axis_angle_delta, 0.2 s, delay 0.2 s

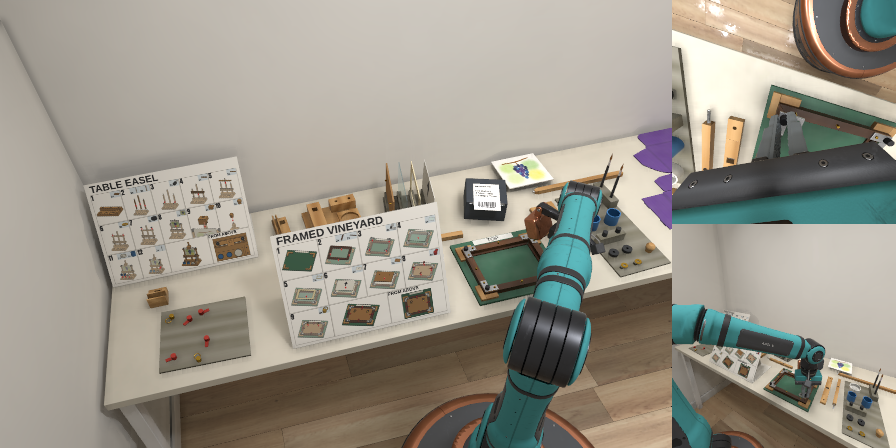R 387 -247 850, 0 0 -100, -53 85 0, 11. Base. Camera -475 451 2008, 70 -10 -70, -20 -98 -6

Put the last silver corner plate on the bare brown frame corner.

position: 0.1 -0.2 -1.9; rotation: 0.01 0.02 1.00 3.3; gripper: 0.0
base: 0.0 0.0 0.0
